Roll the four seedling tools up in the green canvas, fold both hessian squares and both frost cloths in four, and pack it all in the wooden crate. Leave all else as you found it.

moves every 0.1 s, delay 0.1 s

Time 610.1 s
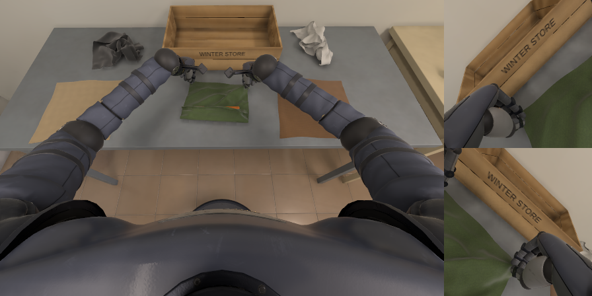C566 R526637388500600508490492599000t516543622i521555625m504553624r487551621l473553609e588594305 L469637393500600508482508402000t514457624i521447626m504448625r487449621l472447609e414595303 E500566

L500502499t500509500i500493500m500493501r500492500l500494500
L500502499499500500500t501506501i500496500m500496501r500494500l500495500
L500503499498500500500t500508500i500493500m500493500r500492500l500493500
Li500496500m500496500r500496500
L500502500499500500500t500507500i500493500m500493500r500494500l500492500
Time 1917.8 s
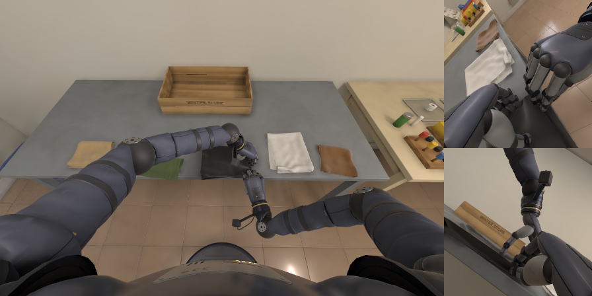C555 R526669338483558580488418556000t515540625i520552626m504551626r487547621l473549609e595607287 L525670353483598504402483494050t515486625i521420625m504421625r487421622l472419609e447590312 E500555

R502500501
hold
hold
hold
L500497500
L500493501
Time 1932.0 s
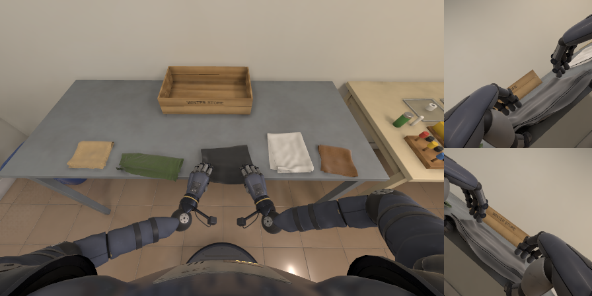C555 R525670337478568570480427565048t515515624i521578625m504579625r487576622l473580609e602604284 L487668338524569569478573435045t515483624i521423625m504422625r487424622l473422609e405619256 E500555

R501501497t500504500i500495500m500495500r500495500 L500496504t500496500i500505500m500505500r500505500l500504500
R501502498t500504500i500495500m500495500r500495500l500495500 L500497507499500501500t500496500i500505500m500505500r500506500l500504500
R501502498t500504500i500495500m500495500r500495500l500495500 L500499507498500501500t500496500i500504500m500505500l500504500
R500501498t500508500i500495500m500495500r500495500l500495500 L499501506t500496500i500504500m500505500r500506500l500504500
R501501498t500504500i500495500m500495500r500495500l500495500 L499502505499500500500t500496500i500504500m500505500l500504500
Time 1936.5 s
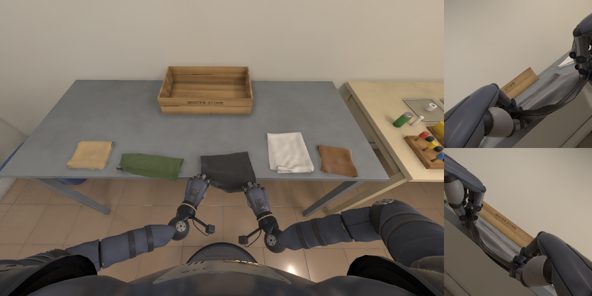C555 R525672324478568570479427565000t515538625i521552626m504554625r487552622l472553609e603606279 L486670330523572566477569432000t515462626i522447626m503448627r487453622l472451610e403618252 E500555

R499498502t500493499i500514500m500510500r500511500l500511500
R500498502t500495500i500507499m500504500r500504499l500505500
R500499502t500491500i500509499m500508500r500508500l500509500
R499500503t500496500i500502500m500503500r500503500l500504500
R499500503t500493500i500506500m500507500r500508500l500508500
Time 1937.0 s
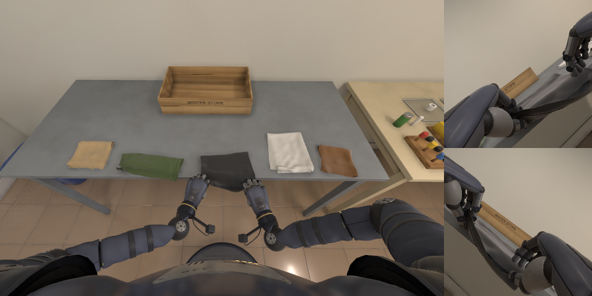C555 R525672325478568570479427565018t515530624i521564625m504563625r487563622l472566609e603606279 L486670330523572566477569432000t515462626i522447626m503448627r487453622l472451610e403618252 E500555

R499500503t500496500i500503500m500504500r500504500l500504500
R500501503t500493500i500506500m500507500r500507500l500507500
R500502503t500496500i500503500m500503500r500503500l500503500
R499502504501500500500t500493500i500506500m500506500r500506500l500506500
R499502504t500496500i500503500m500503500r500504500l500503500
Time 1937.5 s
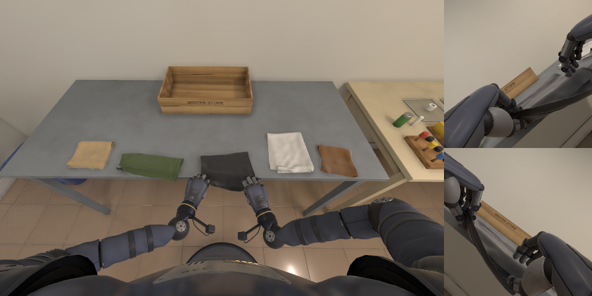C555 R525672327478568570480427565033t515522624i521571625m504571625r487571622l472574610e602606280 L486670330523572566477569432000t515462626i522447626m503448627r487453622l472451610e403618252 E500555

R499503504t500494500i500506500m500507500r500507500l500506500
R499503504t500497500i500504500m500504500r500503500l500504500
R500503505501500501500t500494500i500507500m500506500r500506500l500507500
R500503506t500496500i500503500m500503500r500503500l500503500
R499503506501500500500t500493500i500507500m500507500r500507500l500506500
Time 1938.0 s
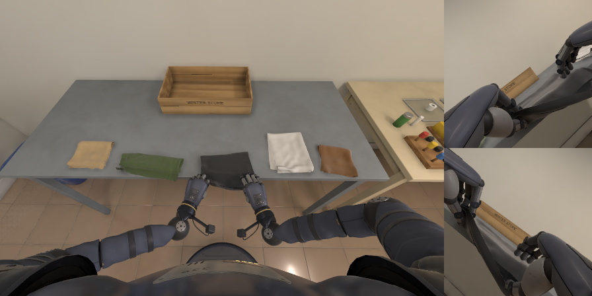C555 R524674330478567571480426564049t515515624i521579625m504579625r487580622l472582610e601607280 L486670330523572566477569432000t515462626i522447626m503448627r487453622l472451610e403618252 E500555

R499502507t500497500i500503500m500503500r500503500l500503500e495500506
R499502508501500500500t500493500i500506500m500506500r500507500l501506499
R500502510t500497500i500503500m500503500r500503500l501503500
R500501510t500495500i500504500m500504500r500504500
R500500510i500503500m500503500r500503500l500502500
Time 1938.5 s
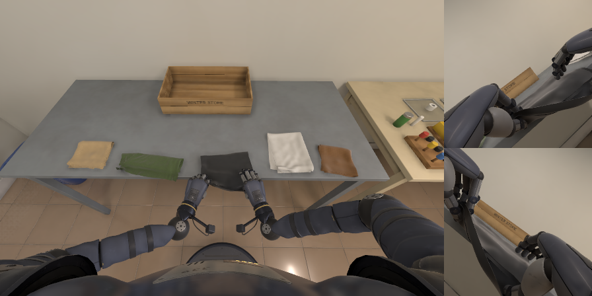C555 R524675335478566572480425563063t515508624i521586625m504586625r487587622l473589609e599607283 L486670330523572566477569432000t515462626i522447626m503448627r487453622l472451610e403618252 E500555

R500500510
R500500510
R500499508
R500499506
hold
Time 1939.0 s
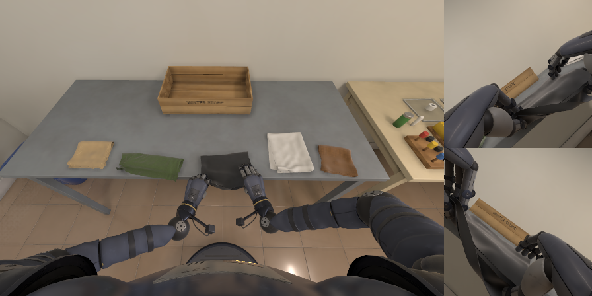C555 R524675339478566572480425563067t515506624i521588625m503588625r487589622l473589609e598607284 L486670330523572566477569432000t515462626i522447626m503448627r487453622l472451610e403618252 E500555

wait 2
R500500500
hold
R501500499t500499500i500501500m501501500r500501500l500503499
R504500497501498500500
R508501496501495501500t500497500i500503500m500503500r500502500l500504499
R513501497501492501500
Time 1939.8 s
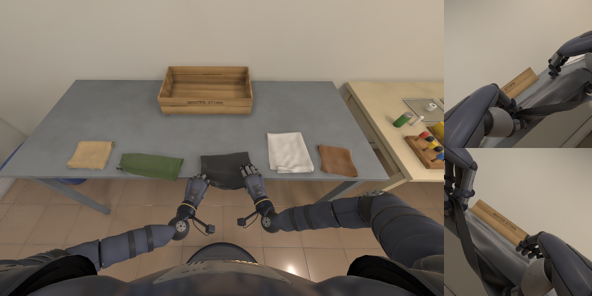C555 R526675339475565571478424561070t515504624i521590625m504590625r487590622l473592608e600606284 L486670330523572566477569432000t515462626i522447626m503448627r487453622l472451610e403618252 E500555

R516501498501489501500t500496500i500503500m500504500r500503500l500503499
R516501500502486501500
R515502503503484501500t500497500i500503500m500503500r500504500l499504499e507486509
R509502506502483502500
R502501508501484502500t500498500i500502500m500502500
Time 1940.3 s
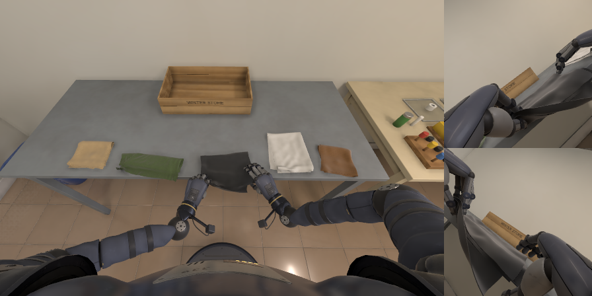C555 R532676339455562564465421550079t515500624i521594625m504594625r487595622l472594607e604599287 L486670330523572566477569432000t515462626i522447626m503448627r487453622l472451610e403618252 E500555

R495501509501487501500l500502499
R490501509501491500500
R488500507
R488500503500499500500
R488500501
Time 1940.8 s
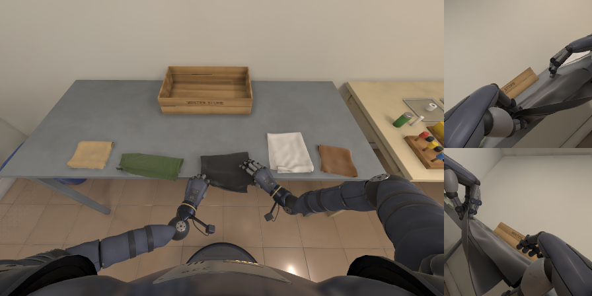C555 R527676343445560558459420544081t514498624i522595625m504595625r487595622l473594607e600598291 L486670330523572566477569432000t515462626i522447626m503448627r487453622l472451610e403618252 E500555

R488500500
R488499500
R489499500
R492500499
R494500499
